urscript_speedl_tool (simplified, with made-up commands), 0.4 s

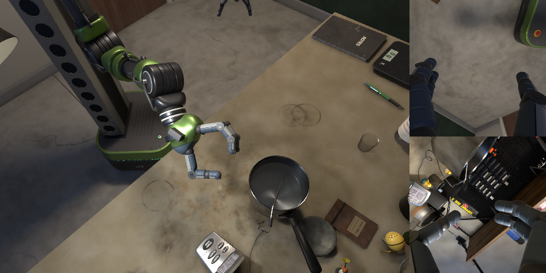R 4 519 263, 78 12 -62, 53 -66 53, 50, tips 0 -34 132, 12 33 134, -12 33 134. L 74 817 1223, 0 100 0, -100 0 1, 126, tips 0 75 145, 12 -74 147, -12 -74 147. Camera 1602, -7 84 54, 100 8 0

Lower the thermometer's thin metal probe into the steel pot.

right: speedl(in_tool([-0.003, 0.005, -0.016, 0.00, 0.00, 0.00]), a=5)
right: rq_move(149)
right: set_thumb([0.000, 0.000, 0.000])
right: set_index([0.000, 0.000, 0.000])
right: set_middle([0.000, 0.000, 0.000])
left: speedl(in_tool([0.000, 0.000, 0.000, 0.00, 0.00, 0.00]), a=5)
left: rq_move(0)
left: set_thumb([0.000, 0.000, 0.000])
left: set_index([0.000, 0.000, 0.000])
left: set_middle([0.000, 0.000, 0.000])
